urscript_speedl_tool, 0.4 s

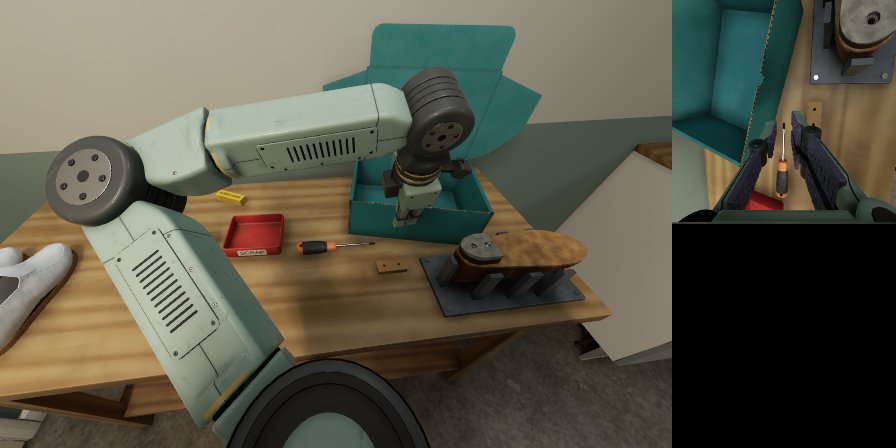R 137 339 357, 12 93 34, 13 32 -94, 18. Base. Head -4 46. Camera 499, 0 72 69, 100 0 0

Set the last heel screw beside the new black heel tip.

speedl(in_tool([0.237, 0.064, -0.010, -0.43, -0.11, -0.01]), a=5)
rq_move(216)
set_base([0.000, 0.000, 0.000])
set_head([0.00, 0.00])
